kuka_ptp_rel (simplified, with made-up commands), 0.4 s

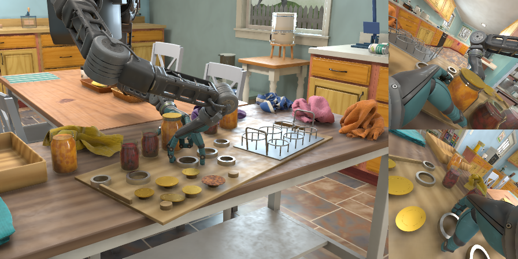R joints 48 48 -72 82 87 -101 -143, 407 -321 26, 0 0 -100, -99 10 0, 79, tips 15 0 125, 24 94 126, 6 94 126, -10 40 66. L joints -10 5 -44 99 28 -22 40, 336 -183 61, -9 -89 -44, -99 11 -1, 95, tips 15 8 124, 21 -102 125, 4 -102 125, -13 -103 122. Torso joints 464. Base. Camera 607 -1502 496, -14 94 -30, 99 15 1

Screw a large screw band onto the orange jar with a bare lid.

R: PTP_REL {A1 0.01, A2 0.08, A3 -0.01, A4 0.01, A5 0.00, A6 -0.01, A7 -0.05}
R: GRIP(79.4)
L: PTP_REL {A1 0.09, A2 -1.15, A3 -0.36, A4 -1.50, A5 -0.56, A6 0.68, A7 -0.24}
L: GRIP(95.1)
